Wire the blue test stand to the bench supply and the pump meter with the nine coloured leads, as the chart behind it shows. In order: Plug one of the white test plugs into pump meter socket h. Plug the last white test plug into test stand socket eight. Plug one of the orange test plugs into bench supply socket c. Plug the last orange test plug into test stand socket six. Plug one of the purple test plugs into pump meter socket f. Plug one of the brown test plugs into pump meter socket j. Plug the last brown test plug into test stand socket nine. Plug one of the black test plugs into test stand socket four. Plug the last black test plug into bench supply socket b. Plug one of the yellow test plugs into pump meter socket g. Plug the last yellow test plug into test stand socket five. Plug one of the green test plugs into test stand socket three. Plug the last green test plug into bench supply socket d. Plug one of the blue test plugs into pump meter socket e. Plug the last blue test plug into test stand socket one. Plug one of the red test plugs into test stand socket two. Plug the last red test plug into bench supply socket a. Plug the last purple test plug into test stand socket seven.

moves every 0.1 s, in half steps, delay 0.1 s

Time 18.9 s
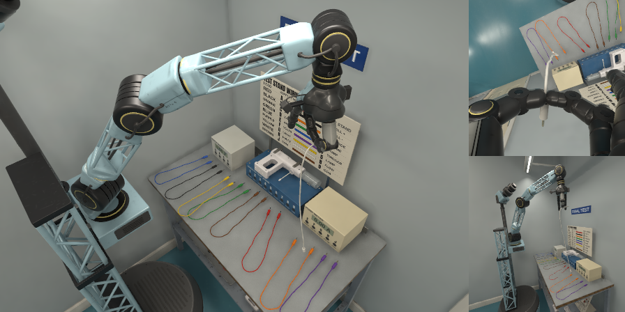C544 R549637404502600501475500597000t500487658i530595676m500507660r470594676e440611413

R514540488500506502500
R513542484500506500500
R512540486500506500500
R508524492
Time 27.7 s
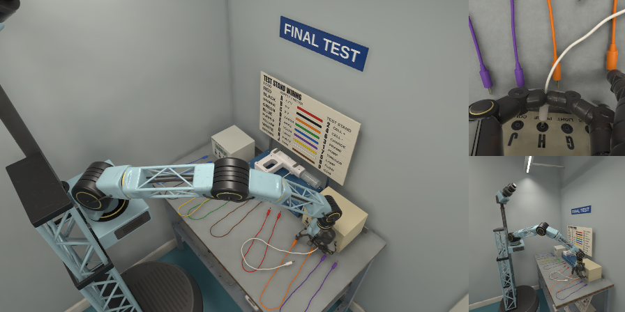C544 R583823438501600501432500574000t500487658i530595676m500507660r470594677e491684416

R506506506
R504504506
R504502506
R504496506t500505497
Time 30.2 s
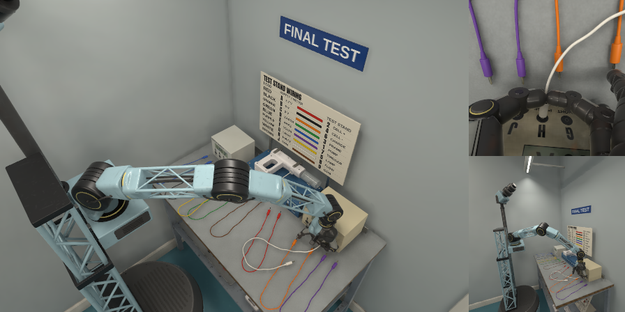C544 R586821440504600503430500571000t500487659i530595676m500508661r470594677e492685416

hold
R502500500
R504498504502498498500
R506498506
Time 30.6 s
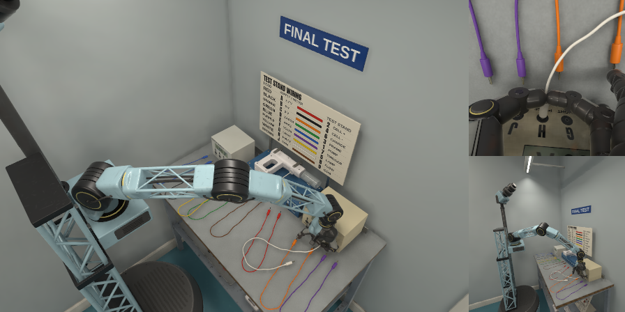C544 R586821440503600503430500571000t500487659i530595676m500508661r470594677e492685415

R508498510504496496500
R510498512504496496500
R512498514504496496500
R514498516
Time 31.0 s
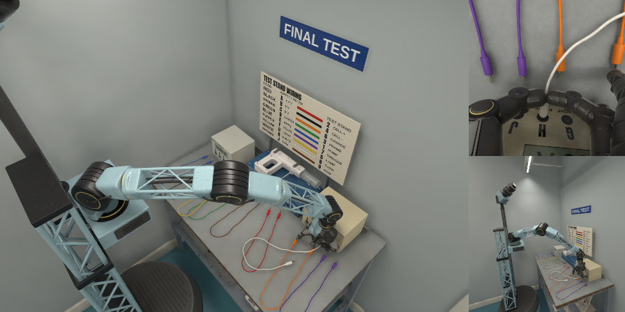C544 R586821440505600505428500570000t500487659i530595676m500509661r470594677e491685414

R515498518
R498498502
hold
hold
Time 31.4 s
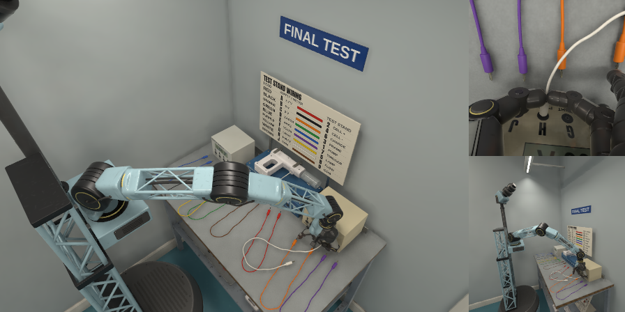C544 R587821441506600506428500569000t500487659i530595676m500509661r470594677e491685413

hold
R500500502
R500500500
R500498502
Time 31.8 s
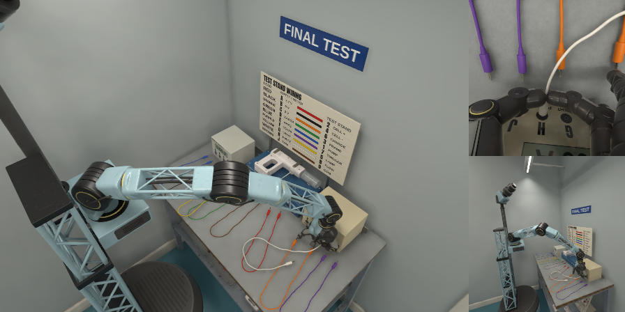C544 R586821441506600506428500569000t500487659i530595676m500509661r470594677e491685413

R502496504
R506496506
R508496508
R510496510
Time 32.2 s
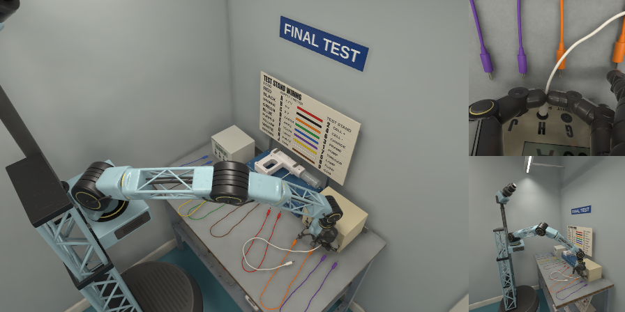C544 R587821441506600506428500569000t500487659i530595676m500509661r470594677e491685413

R512496514502498498500
R512498516
R510498514
R500498500500500500500
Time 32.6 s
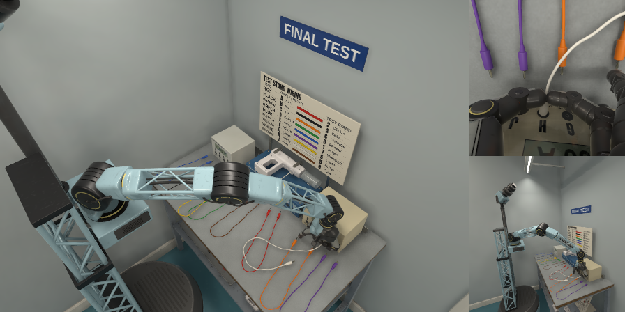C544 R587821441506600506427500569000t500487659i530595676m500509661r470594677e491686414

hold
hold
hold
R500498504
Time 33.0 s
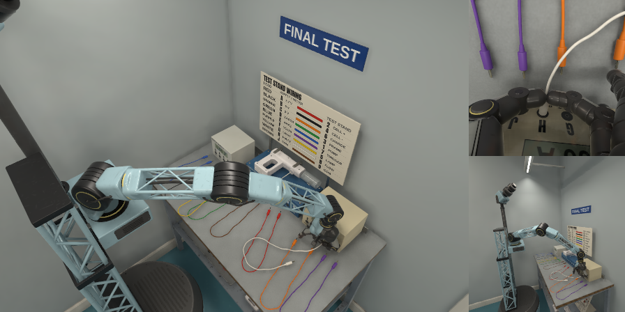C544 R587821441506600506427500569000t500487659i530595676m500509661r470594677e491686414

R500498502
R500500500
hold
hold
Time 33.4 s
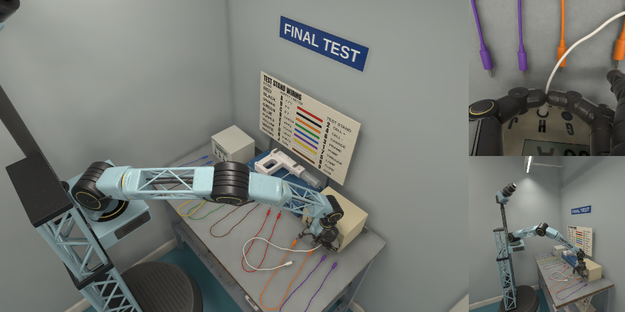C544 R587821441506600506427500569000t500487659i530595676m500509661r470594677e491685414

hold
Rt500505496i500501500r500501499
Rt500501497i500510495m500497497r500511494
Rt500494499i500520489m500506499r500521488
Rt500490500i500522486m500511499r500522486
Rt500491500i500516489m500512501r500516489
